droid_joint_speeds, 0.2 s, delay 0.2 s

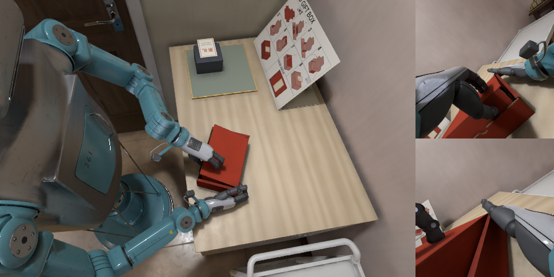R joints 11 15 -32 85 -38 -6 136, 528 -51 857, 44 86 -24, 89 -46 0, 0, tips 64 96 79, 23 80 105, 5 84 111. L joints 35 19 -61 118 -1 -73 46, 447 -9 927, 28 -12 -95, -87 39 -30, 46, tips 15 -15 125, 21 -76 125, 4 -77 125. Torso joints 347. Base. Camera 413 -300 1704, 5 45 -89, 100 -9 1

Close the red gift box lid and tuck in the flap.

[0.00, 0.00, 0.00, 0.00, 0.00, 0.00, 0.00, 1.00, 0.000, 0.000, 0.000, 0.000, 0.000, 0.000, 0.000, 0.000, 0.000, 0.09, -0.05, 0.03, -0.08, 0.24, -0.17, -0.09, 0.69, 0.000, 0.020, 0.002, 0.000, -0.015, 0.001, -0.001, -0.013, 0.004, 0.000, 0.000, 0.000, 0.00]
